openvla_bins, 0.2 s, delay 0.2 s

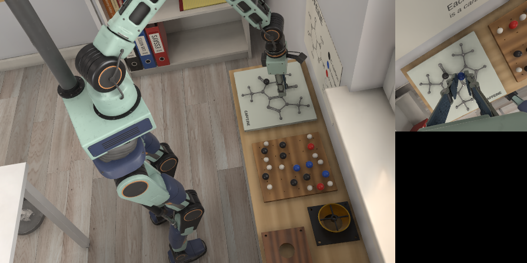R 297 -153 1491, 26 56 78, -17 83 -54, 21. Base. Camera 1260, -16 -56 -81

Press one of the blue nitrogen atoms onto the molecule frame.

126 112 146 128 128 128 0 128 128 128
